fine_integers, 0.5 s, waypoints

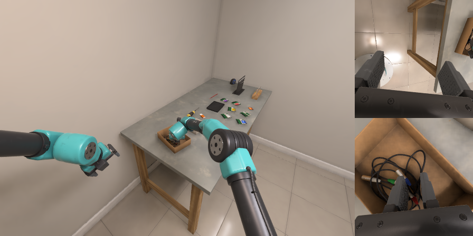R 790 196 44, 59 18 -79, 29 -96 0, 24. L 370 391 240, 45 13 -88, 79 -52 33, 94. Camera 56 20 719, 80 19 -56, 23 -97 0
78983,19636,4385,-28536,-4285,-9852,2400,36993,39085,23977,25405,14808,7086,9400

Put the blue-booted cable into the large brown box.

78925,19624,6668,-28442,-4339,-10027,2400,36997,39085,23977,25405,14807,7086,9400
